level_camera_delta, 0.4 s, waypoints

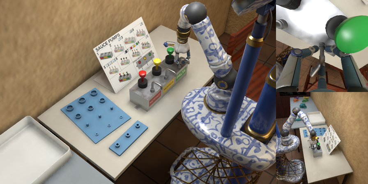R 232 1210 1413, -1 100 0, 61 0 79, 21, tips 0 -19 146, 16 9 146, -16 9 146. Base. Camera 2153, -1 72 69, 100 1 0

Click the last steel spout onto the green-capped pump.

R500430500500501500548t500476501i521512501m479513501 B500500501
